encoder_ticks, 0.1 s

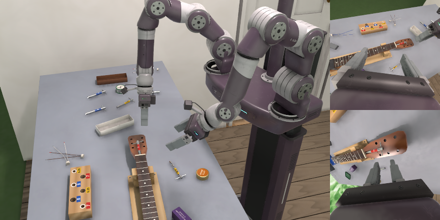R joints 25 42 14 119 90 23 95, 398 -247 158, 23 33 -92, -43 -81 -40, 30. L joints -5 0 53 111 125 40 17, 428 39 282, 51 -57 -64, -74 -67 0, 94. Torso joints 828. Camera 943 837 1039, -42 -71 -56, -85 52 -1
2329,2523,2211,3404,3073,2313,3129,30,1992,2049,2651,3315,3469,2501,2237,94,828

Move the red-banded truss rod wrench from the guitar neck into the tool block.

2329,2525,2211,3403,3072,2313,3130,17,1992,2049,2651,3315,3469,2501,2237,94,828
